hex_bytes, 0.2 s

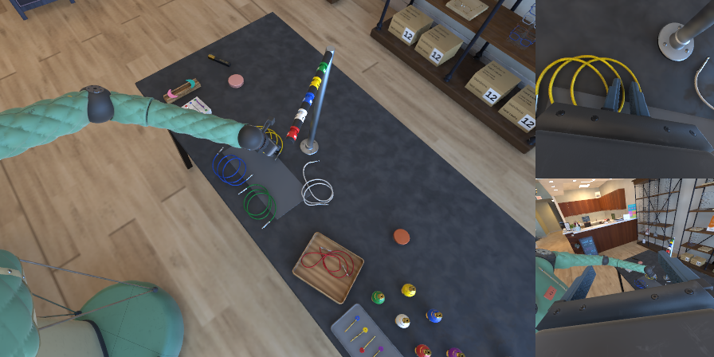R -151 392 -68, -14 7 99, 98 -10 15, 110. L 29 1101 687, 44 82 36, 63 0 -78, 17. Camera 1118, 0 90 44, 100 0 0

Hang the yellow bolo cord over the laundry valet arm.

8008008008008008000007E4805824800800800D8A
